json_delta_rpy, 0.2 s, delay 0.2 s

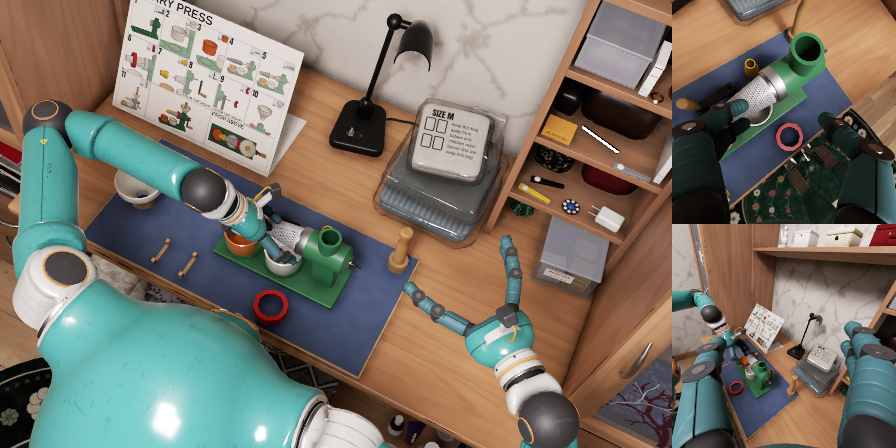R 311 -285 515, 66 75 -7, 74 -64 20, 126, tips 0 -75 146, 12 74 147, -12 74 147. L 406 42 195, 36 -43 -83, -63 -77 13, 77, tips 0 47 145, 12 -47 146, -12 -46 146. Base. Camera -273 -296 1442, 51 18 -84, 44 -89 8

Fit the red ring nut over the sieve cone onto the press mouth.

{"left": {"position": {"x": -14.9, "y": -3.5, "z": -41.4}, "rotation": {"roll": 8.7, "pitch": 6.8, "yaw": -2.4}}}
